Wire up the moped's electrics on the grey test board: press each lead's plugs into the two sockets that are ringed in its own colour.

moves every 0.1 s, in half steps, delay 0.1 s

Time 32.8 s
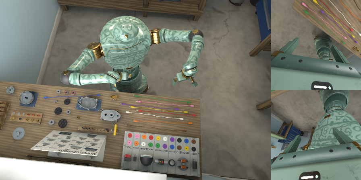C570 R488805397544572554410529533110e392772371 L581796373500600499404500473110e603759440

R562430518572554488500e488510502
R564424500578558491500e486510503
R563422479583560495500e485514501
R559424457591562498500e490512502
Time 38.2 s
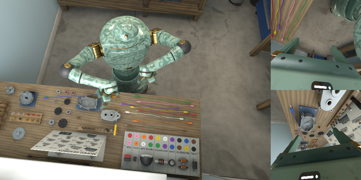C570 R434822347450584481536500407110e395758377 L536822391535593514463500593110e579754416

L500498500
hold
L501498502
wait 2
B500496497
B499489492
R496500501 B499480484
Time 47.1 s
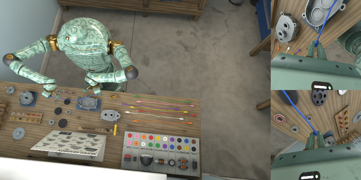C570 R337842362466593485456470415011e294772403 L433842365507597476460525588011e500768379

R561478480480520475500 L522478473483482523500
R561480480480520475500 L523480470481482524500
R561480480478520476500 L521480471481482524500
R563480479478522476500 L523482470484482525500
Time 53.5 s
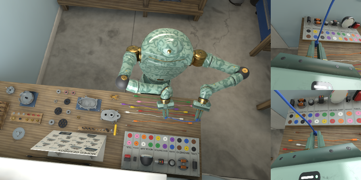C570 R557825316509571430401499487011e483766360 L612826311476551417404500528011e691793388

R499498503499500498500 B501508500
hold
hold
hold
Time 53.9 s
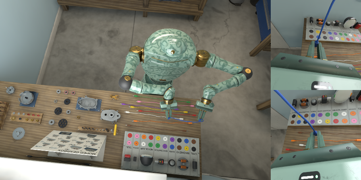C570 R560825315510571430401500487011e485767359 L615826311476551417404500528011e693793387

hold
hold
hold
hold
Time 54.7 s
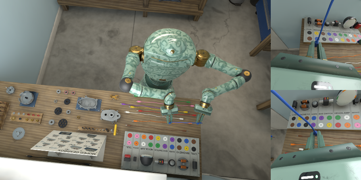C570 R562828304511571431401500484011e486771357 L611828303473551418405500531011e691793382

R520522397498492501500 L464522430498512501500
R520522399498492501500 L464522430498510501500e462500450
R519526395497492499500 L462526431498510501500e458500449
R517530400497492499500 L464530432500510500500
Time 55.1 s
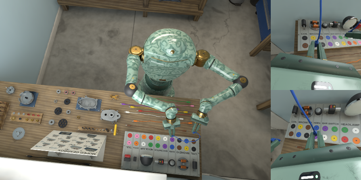C570 R567833283514572432402500479011e493782353 L603833288467551420408500538011e683794371

R514544422 L472546448500508500500
R510554447498496501500 L481556466500506500500
R507560474 L492562484
R504556492e513530501 L496556495
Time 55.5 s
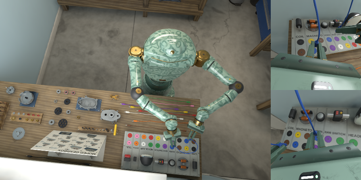C570 R570845267517571432403500476011e505796351 L598845277463551422410500543011e675799362

R500540500e503516503 L501538502
R499518503 L500518504
hold
R501500502
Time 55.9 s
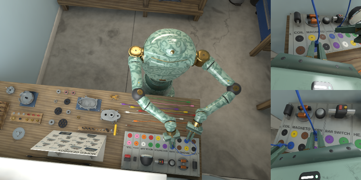C570 R570850267517571432403500476011e506798351 L598851278463551422410500543011e674803362

L500498500
hold
hold
hold
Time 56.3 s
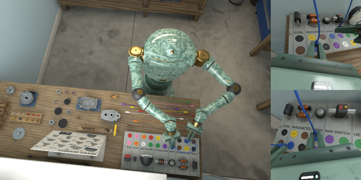C570 R570850267517571432403500476011e506798351 L598851277463551422410500543011e674803362

hold
R501498502
hold
hold
hold
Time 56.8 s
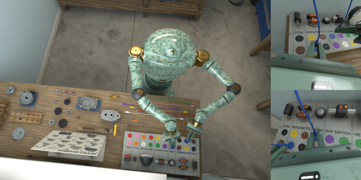C570 R570850267517571432403500476011e506798351 L598850277463551422410500543011e674803362

R501498502
R504504505 L497500499498500501500
R507508506501500497500 L494500496
R504510505 L495504498
R501510502 L498508501
R499512503 L501510502
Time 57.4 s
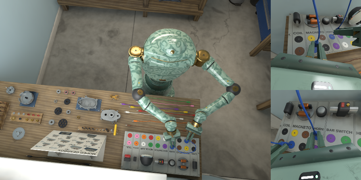C570 R571852268518571432403501476011e506799351 L597851277462550422410500543011e673804361

R501512502 L503510501
R501510502 L500510500
R501508502 L500510500
R498508501 L500510500
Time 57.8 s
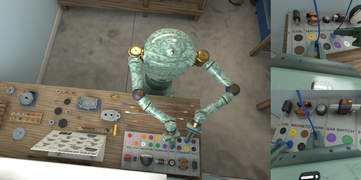C570 R571854268518571432403501476011e507801351 L597853277463550422410500543011e673805361

R500510500 L500512500
L500514500
R500504500
hold
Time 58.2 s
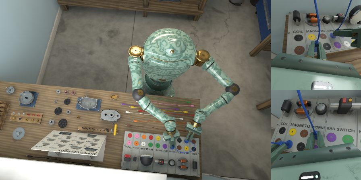C570 R571855268518571432403501476011e507801351 L597853277462549421410500543011e673806362

hold
L500504500
L500496500
L501492502
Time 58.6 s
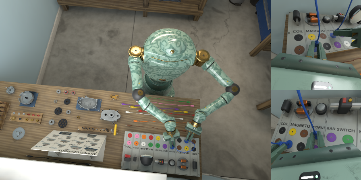C570 R571855268518571432403501476011e507801351 L597853277462550422410500543011e673806361

L499492503
L500500504
L501504502
L500506500
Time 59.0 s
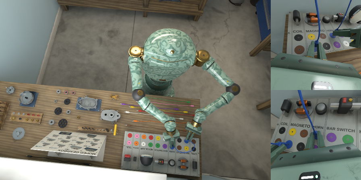C570 R571855268518571432403501476011e507801351 L597853277463550422410500543011e674805362

L500508500
L500508500
L500508500
hold
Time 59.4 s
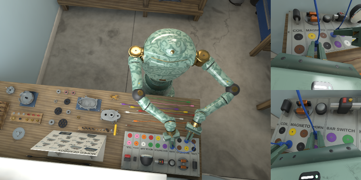C570 R571855268518571432403501476011e507801351 L597854277462550422410500543011e674806362

hold
hold
L498518501
L497530499
L497534499e492512495
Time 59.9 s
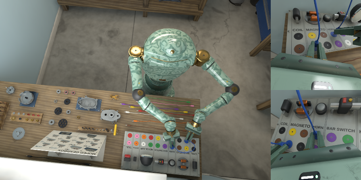C570 R571855268518571432403501476011e507801351 L597855277463549422410500543011e673807362

R502506499 L497534497
R502516499 L497528497
R501530497
R502536495 L497522499
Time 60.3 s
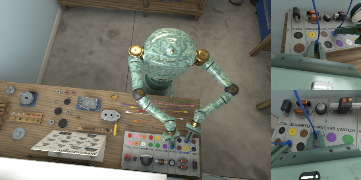C570 R571857268518570431403501476011e507803351 L597857277462548421410500543011e673808361

R502532495 L497518499
R502526495 L498510501
L498504501
R500522496 L498500501
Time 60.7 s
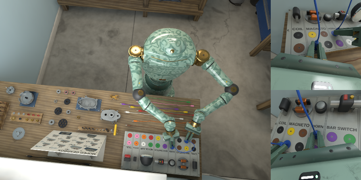C570 R571858268518570431403501476011e507804351 L597857277463549421410501543011e673808361

R499516498 L498498501
R499508498
R500502500
R500500500
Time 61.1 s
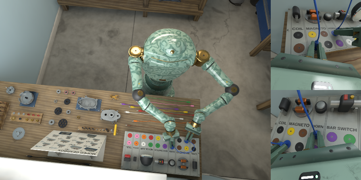C570 R571858268518571432403501476011e507803351 L597857277463550422410500543011e673807361

R501498502
R501496502
hold
hold
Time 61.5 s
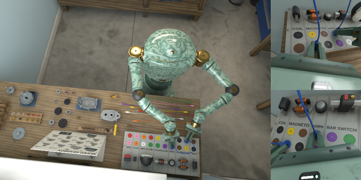C570 R571858268518571432403501476011e507803351 L597857277463550422410500543011e673807361

R501496502500500500510 L499498503500500500510
R501496502500500500509 L499498503500500500509
hold
hold
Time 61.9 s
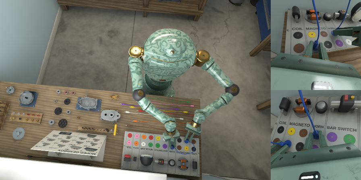C570 R571857268518571432403501476020e507803351 L597856277463550422410500543020e673806361

R493486515501498502500 L509490518501502497500
R480458544503496503500e450454497 L522468547502504495500
R467446561507492508500 L525458561507508489500
R453456558512486515500 L512466551512512481500
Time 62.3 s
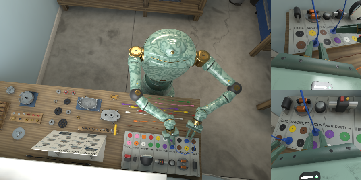C570 R568852273518573434404500474020e502799351 L600852283462552423411502545020e676804364

R446478543518482519500 L501482532516516473500
R443488531520482520500 L496490518517518470500
R446492528521480522510 L495490515517520470510
R446492528519480523500 L494490513517518470500e470438481
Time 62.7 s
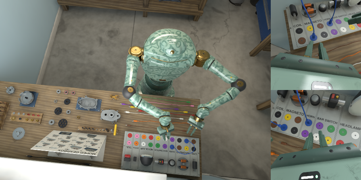C570 R556847283515583446409490460024e489789352 L600848290466568435419514557030e676790364

R446496528518480521500 L491492512517518470500e462444478
R447498524520482520500 L491494510518518472500e460452478
R449498523521480522500 L491494510518518472500e461456480
R449496523519480523500 L493494509515518471500
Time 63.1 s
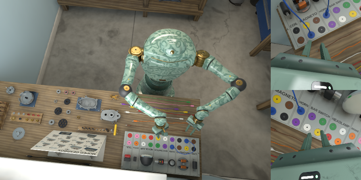C570 R545846287508591459418483445030e484787354 L599847292474581448431522569030e669779360

R448498526518482521500 L491496510517518470500
R447500524518482521500 L490498508517518470500
R449500523518482521500 L490498508517518470500
R451500522518482521500 L492498507515518471500
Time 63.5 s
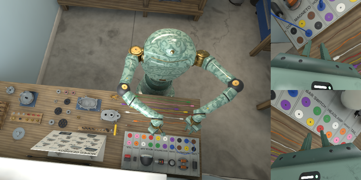C570 R534846292499596472430479432030e480785355 L597847293486591461446526580030e659774356

R451500522520480520500 L490496508516518473500
R450502521521480522500 L490498508516516473500
R450504521519482523500 L490500508517518470500
R453504522518482521500 L493502509517518470500
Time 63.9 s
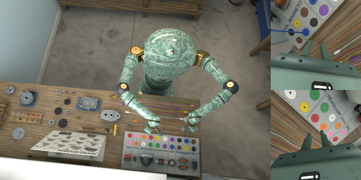C570 R525847296488598483442479421030e480785355 L595846295499596471460526588030e652772353

R453504522518482521500 L493504509515518471500
R454506521518480521500 L492506507515518471500
R456510520518480521500 L492508507515518471500
R456512520518482521500 L492510507515518471500
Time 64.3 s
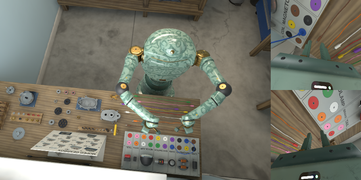C570 R514848300474596494459483410030e479785356 L593848296519597483480521596030e637771348

R456512520518482521500 L492512507515518471500e446520486
R458514520518482521500e504500499 L492514507515518471500e446530486
R460516519518480521500e506500498 L492518507515516471500e444534487
R460516519516480522500 L494516507515516471500e446538488
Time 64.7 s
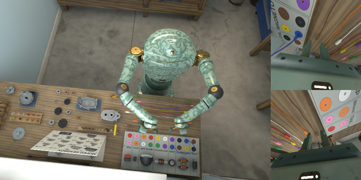C570 R505852304460592502474490404030e479785355 L592851297537592490496512599030e625777345

R460518519518482521500 L495518508516518473500e450536491
R461516516518482519500 L494516507516518473500e451536495
R473512512512486515500 L495512504511514479500e463532497
R482506509506492511500 L495506504506508487500e480526497
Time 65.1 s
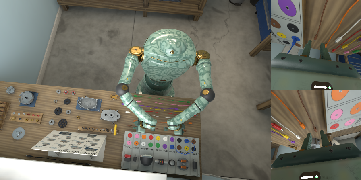C570 R498855307448585506487499401030e479787355 L590854298552585495509501600030e616784344

R494502507 L499502503
hold
hold
hold
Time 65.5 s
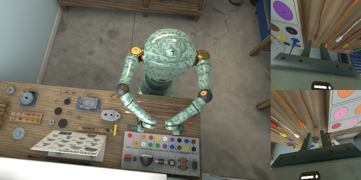C570 R497856308446584506488499401030e479787355 L590855298554584494510500599030e615786343

R484512504502496512496 L515512499498504488496
R470526505503492525500 L528526496497506475500
R466532506503492526500 L530534495497508474500
R470528507502494523500 L526530495496508478500
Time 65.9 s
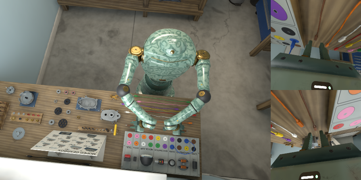C570 R492860308435576505492500400026e481790354 L595859298564576491514500599026e612790343

R481522505501496515500 L518522498496504484500e495534498
R489516504501496508500 L511516500499502492500e501530497
R494514502500498504500 L506514500
R496514501 L504514500499502498500
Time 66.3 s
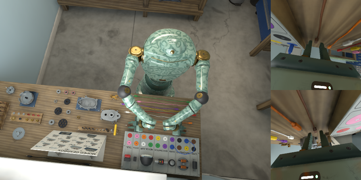C570 R489864309430571503495500400026e482793354 L597864297569571489516500599026e612795343

R496514501 L504516500
R496514501 L503514501
L503508501
R500504500
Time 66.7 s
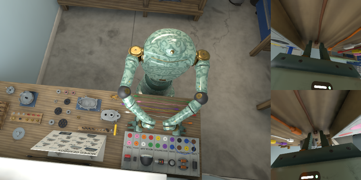C570 R488867309429571503495499400026e482795353 L598865297570570488517500599026e612797343

hold
R500504500500500500474 L501506502503498501474
hold
hold
hold
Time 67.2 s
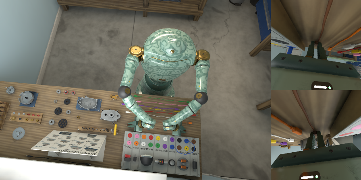C570 R488867309429571504495500400011e482795353 L598865297570571488516500599011e611797343

hold
hold
R516482492493506488500 L504486499496492512500
R535462485485514478500 L507466495489484523500
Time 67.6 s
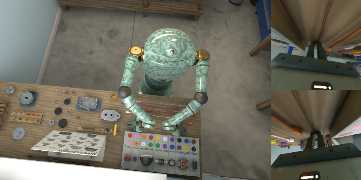C570 R489867309430571504494499400011e482795353 L598865297570571489516501599011e611797343

R545446483482516475500 L510448492485480529500
R548444487482516475500 L507446495485480529500
R548448485481516473500 L506450493485480529500
R549454482481518473500 L505454492485480529500
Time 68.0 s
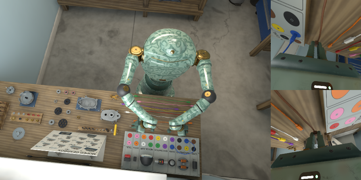C570 R498856306444583501482489402011e481788354 L599856296555583489501513599011e622788343

R552458479481518473500 L507458489485480529500
R556460477481516473500 L509462488485480529500
R559466476481516473500 L509466488485480529500
R562470473480516475500 L509470488485482529500
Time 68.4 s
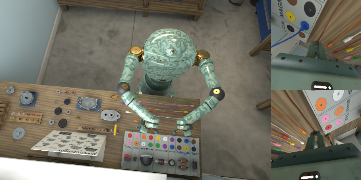C570 R511847300464593495465481408011e481782355 L601847293536592486480523595011e636780345

R564474472480516475500 L509474488485482529500
R566476471481516473500 L510476486485480529500
R567478469481516473500 L510478486485480529500
R569480468481516473500 L509478484485480529500
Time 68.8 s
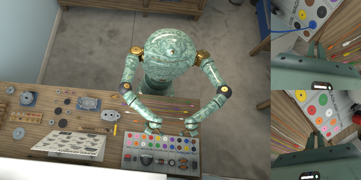C570 R524842294480597486450478416011e485782354 L603842290519596479462527589011e646779348

R571480467480516473500 L510480486485482529500
R571482467480516473500 L510480486485482529500
R571484467480516473500 L510482486485480529500
R573484467481516473500 L511482483485480529500
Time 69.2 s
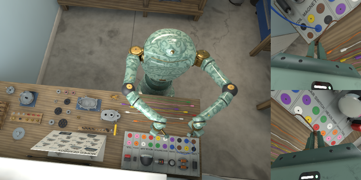C570 R537839288495597476438477425011e489782354 L604838287504596471447526581011e654780351

R573484467481516473500 L511484483485480529500
R573486467480516473500 L509484484485480529500
R573486467480516473500e529502498 L509486484485480529500
R573486467480516473500 L509486484484482527500
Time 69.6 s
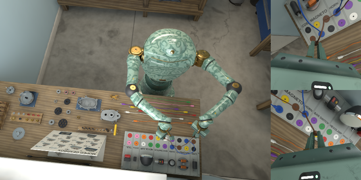C570 R553836281509592463426482436011e495784352 L606835283489591461431522569011e663782355

R575488466480516473500 L511486483485482529500
R575490466480516473500 L510486486485482529500
R572490465480516473500 L510490486485480529500
R573492467480516473500 L509494484485480529500
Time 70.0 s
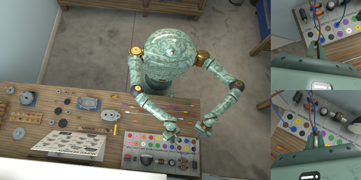C570 R570833273522582448415490449011e506787352 L609832279476582448417511555011e672786361

R573504467480516475500 L509502484485480529500
R569518468483514476500 L510516486484482527500e523522517
R546546479487510483500 L505544492489488517500
R520570491493504492500 L503568497495494508500
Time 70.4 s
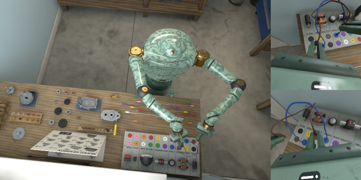C570 R583835267528573438409499458011e514791352 L611834276470572438410501545011e676790363

R504574499e510536498 L498572501
R500562500e507526502 L499560503
R499538503 L501538504
R499520503 L501518502
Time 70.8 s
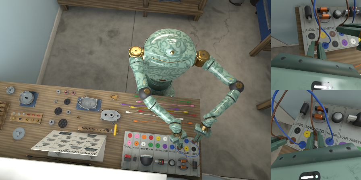C570 R585850266529571436409500459011e518799352 L611849276469571436410500543011e676797363

L500504500
hold
hold
hold
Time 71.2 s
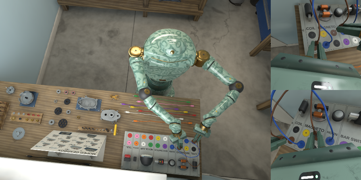C570 R584851266529571436409500459011e518800352 L611849276469571436410500543011e676798363

hold
hold
R499508503 L501508502
R499518503501500497500 L501516504
R499520503 L501518504
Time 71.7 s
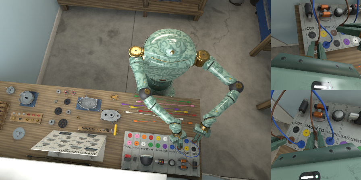C570 R584852267529571436409500459011e518801352 L611851276469571436410500543011e676799363

R501514502 L501514502
R501510502 L499510503
R501508502 L499510503
R498508501 L498508501
